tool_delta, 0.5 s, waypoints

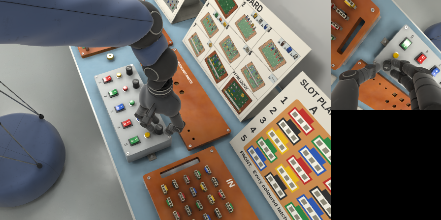R -10 700 416, -1 100 1, -88 -1 47, 24, tips 0 -24 177, 15 23 178, -15 23 178. Base. Camera 779, 1 83 56, 100 -1 0

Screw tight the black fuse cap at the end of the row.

R497502499501500383501t500499500i500499500m500501500 B500500500
